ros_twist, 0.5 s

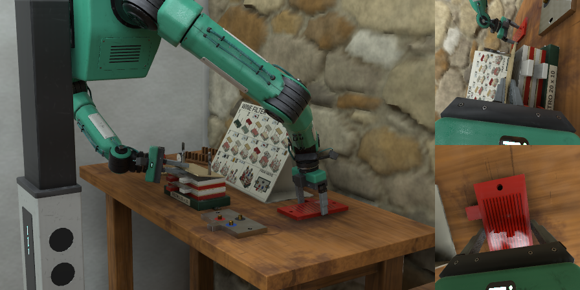R 633 -200 843, 18 0 -98, 0 -100 0, 99. L 354 102 931, 88 -44 -16, -18 0 -98, 10. Base. Camera -639 -1700 1457, 51 83 -21, 85 -53 0

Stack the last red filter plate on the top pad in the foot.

right_twist: {linear: {x: -0.032, y: 0.041, z: 0.196}, angular: {x: -0.01, y: 0.03, z: 0.24}}
right_gripper: {position: 0.090}
left_twist: {linear: {x: -0.025, y: 0.063, z: 0.108}, angular: {x: -0.17, y: 0.21, z: 0.06}}
left_gripper: {position: 0.035}
cmd_vel: {linear: {x: 0.000, y: 0.000}, angular: {z: 0.000}}
